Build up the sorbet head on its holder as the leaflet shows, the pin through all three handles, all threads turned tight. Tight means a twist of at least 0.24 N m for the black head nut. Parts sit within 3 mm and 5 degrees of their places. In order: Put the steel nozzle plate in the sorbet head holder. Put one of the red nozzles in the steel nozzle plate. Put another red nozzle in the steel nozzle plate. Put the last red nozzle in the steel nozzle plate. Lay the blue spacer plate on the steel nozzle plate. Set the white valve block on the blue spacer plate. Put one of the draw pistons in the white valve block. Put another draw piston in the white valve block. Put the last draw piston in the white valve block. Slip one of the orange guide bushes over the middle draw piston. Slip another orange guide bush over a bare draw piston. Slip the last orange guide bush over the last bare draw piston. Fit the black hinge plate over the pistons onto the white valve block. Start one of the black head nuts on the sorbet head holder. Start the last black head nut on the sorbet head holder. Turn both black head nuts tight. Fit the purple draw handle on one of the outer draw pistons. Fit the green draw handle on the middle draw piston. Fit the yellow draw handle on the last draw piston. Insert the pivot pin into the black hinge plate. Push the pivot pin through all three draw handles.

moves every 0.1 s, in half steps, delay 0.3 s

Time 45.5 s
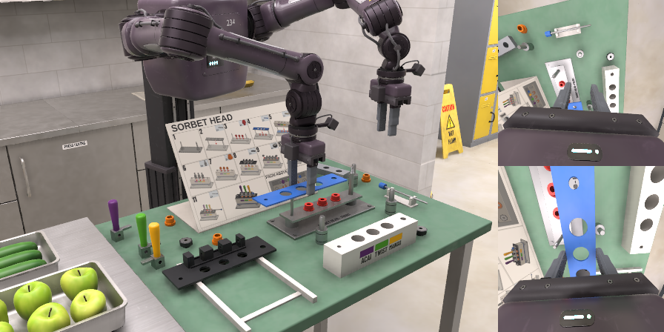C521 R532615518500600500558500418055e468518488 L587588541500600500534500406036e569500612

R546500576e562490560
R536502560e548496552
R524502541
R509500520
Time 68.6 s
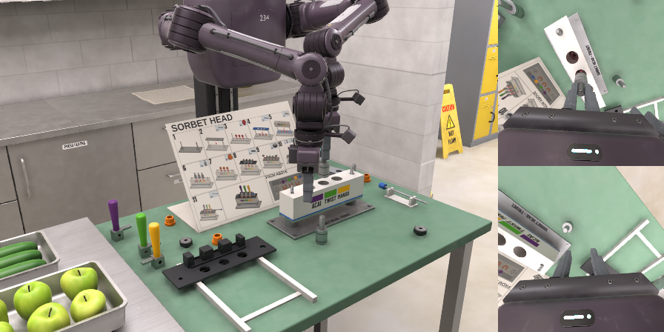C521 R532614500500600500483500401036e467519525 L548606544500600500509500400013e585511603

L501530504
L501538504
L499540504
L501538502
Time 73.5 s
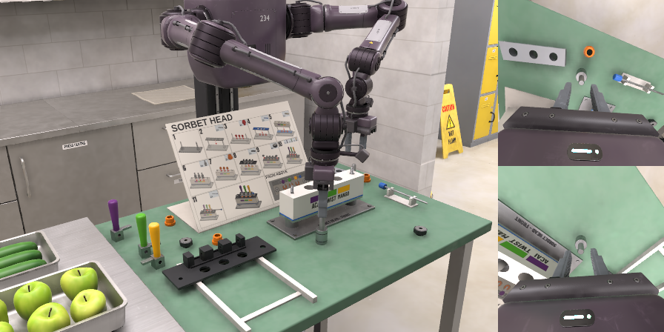C521 R542629507500600500483500401036e477528528 L580624596500600500577500436036e615522652

R496510501
hold
hold
hold
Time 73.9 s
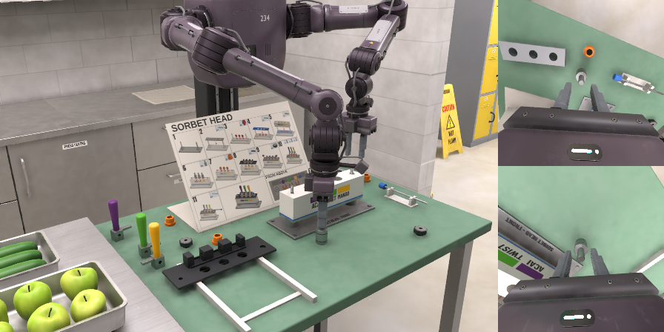C521 R542635507499600500483500401036e479532529 L580624596500600500577500436036e615522652

hold
R498494501
R498478501
R497456505499502498500
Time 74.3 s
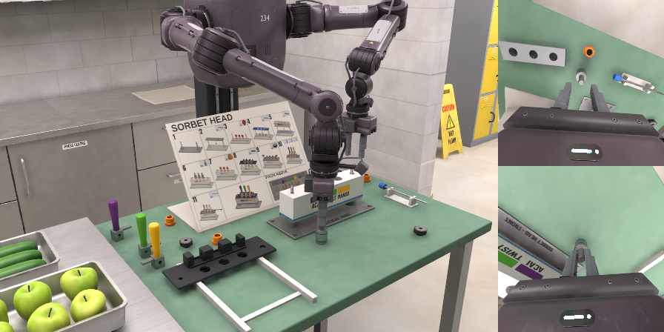C521 R542635507499600500483500401013e479532529 L580624596500600500577500436036e615522652

R494434513500506500500
R494420521500510500500 L496498501
R493416532500516500500e484446495
R491418543500522500500e487440498 Le498494492
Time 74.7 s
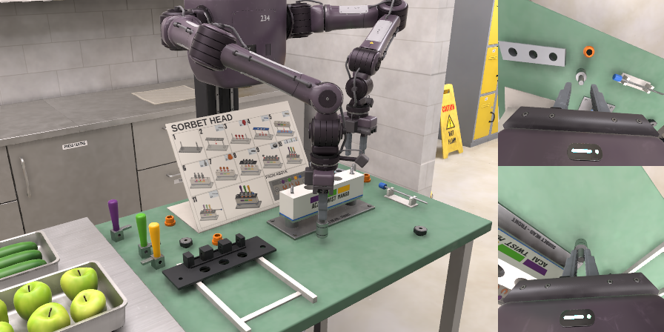C521 R543631508500600500483500402013e478530528 L580624596500600500577501436036e615522652

R488432561500530500500e485446501
R487450576500536500500e490456503
R484470581503540501500e495470504
R488484578503540501500e496486501
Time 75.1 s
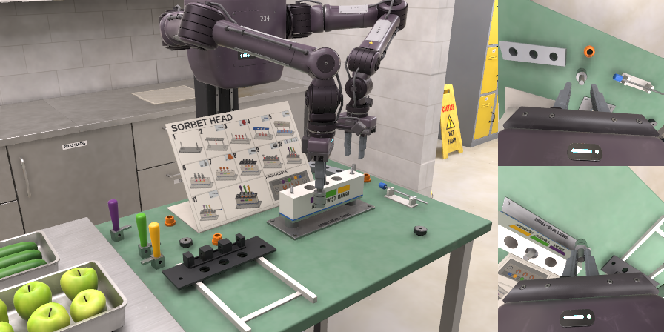C521 R541611516500600499468499405013e472518527 L580624596500600500576500436036e614522652

R489494563500532500500e505494503
R493496542500522500500e506488504
R495496523502512499500e506488504
hold
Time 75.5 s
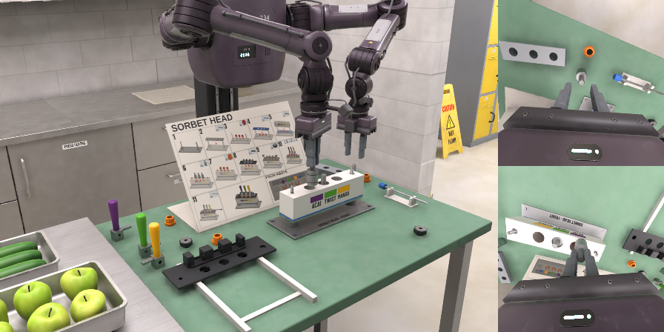C521 R539606531500600500444500417013e469511527 L580624596500600500577500436036e614521652

hold
hold
hold
R499512503
R499526503
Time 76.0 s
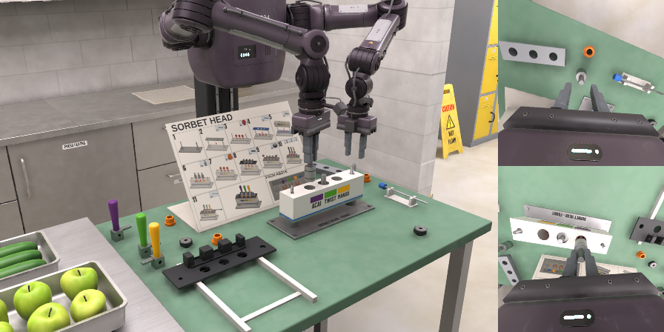C521 R538605537500600500436500423013e469508527 L580624596500600500577500436036e614521652

R499528503
R498524501
R496530501
R496538501
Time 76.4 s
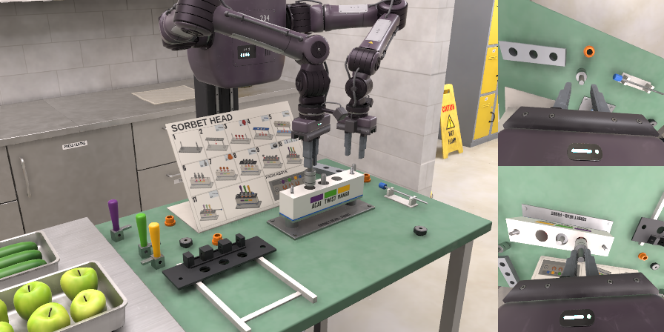C521 R538608537500600500436500423013e470510527 L580624596500600500577500436036e614521652

R496540501
R498538501
R498530501
R497520503
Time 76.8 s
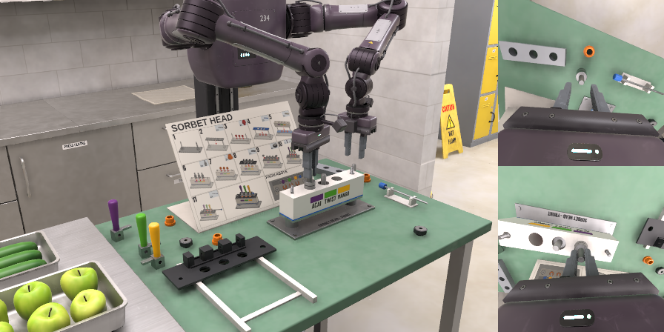C521 R538617537500600500436500423013e472514527 L580624596500600500577500436036e614521652

hold
R496500501
hold
hold
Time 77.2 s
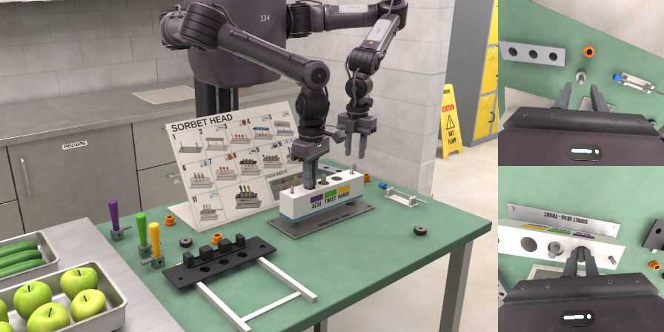C521 R538623537500600500436500423013e473518527 L580624596500600500577500436036e614521652

R498502501500500500513 L497518499
L497536499499498498500
L498540501
L498538501
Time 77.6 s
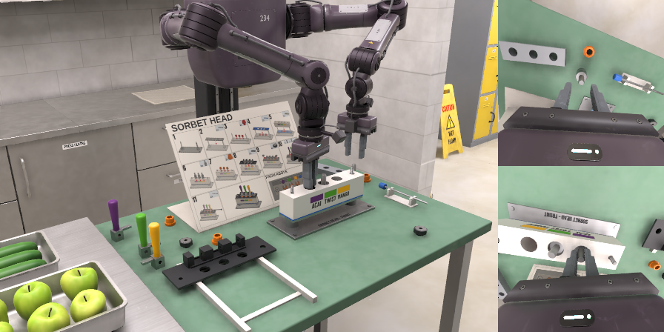C521 R538623537500600500436500423013e473518527 L580624596500600500577500436036e614521652

L498532501
R496498501 L498520501498500501464
L496508501
L497502503
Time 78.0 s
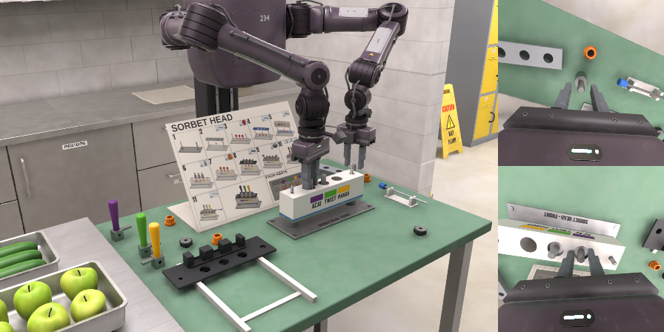C521 R538623537500600500436500423026e473519527 L580632595500600500577500436036e614526649

hold
hold
hold
R498496501 L497494499
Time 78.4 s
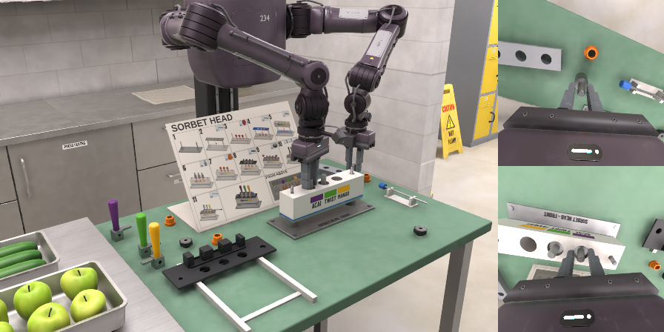C521 R538623537500600500436500423026e473518527 L580635596500600499577500436015e614527649

R498478501 L497476499
R494456500500502500500 L494454496
R474446498501510502500 L487436479e494466483
R450450495501520502516 L476426457
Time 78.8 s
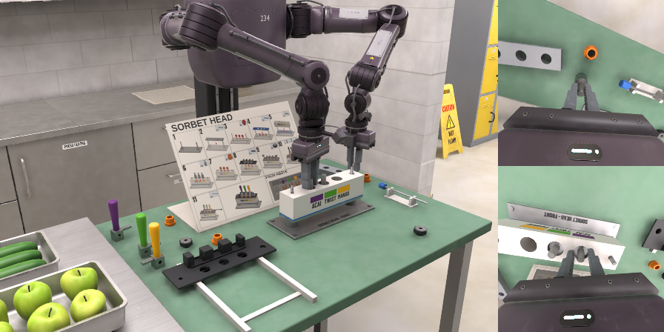C521 R538622537500600500436500423026e473518527 L580635595500600499577500436013e614527649

R424476487503532501500e435486488 L466428442
R404504483503540503500 L461434431
R398518483505544503500 L459438427e471460430
R400520484505544503500 L462442428e462454428
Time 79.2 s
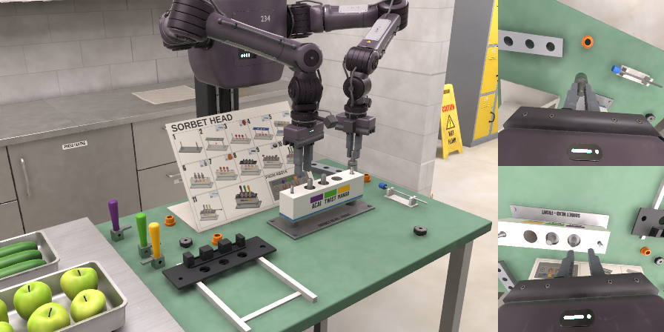C521 R531612536499600500428500431026e466513525 L577621589500600499577499436013e613521646

R401518486505544503500 L461450426e458460430
R399516487505544503500 L458462423e448462424
R401516486505544503500 L457478421e444474426
R401518486505544503500 L461492424e446496431
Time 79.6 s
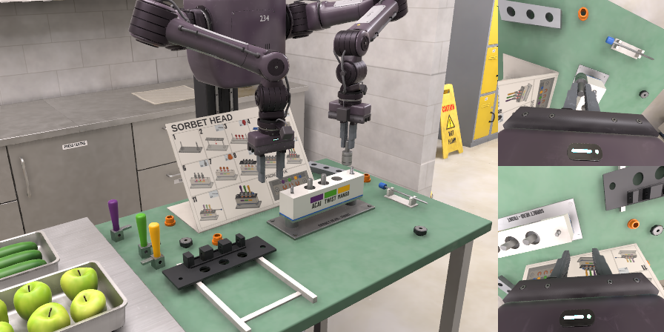C521 R509616531498600505409500458042e446515523 L569608572500600500577500436013e607512632

R403518485504542501500 L470504440
R405516485504542501500 L479508461
R403516487504544501500 L491506484
R403516487504544501500
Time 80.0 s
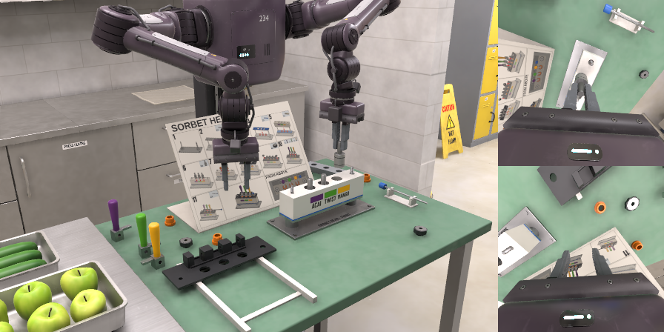C521 R487620527499600509400500492042e424519527 L560604555500600500577500436013e596507616

R404516489504544499500
R405520493504546499500
R406526503506552498500 L501498502
R415530515506558498500
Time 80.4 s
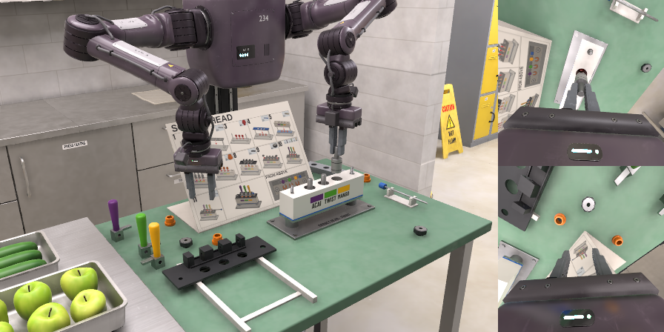C521 R465624523504599512403500525042e403524538 L558605551500600499577500436013e593508611

R437534538505560496500
R460536557505556496500
R484530556503540497500
R500520544501524497500e488494521
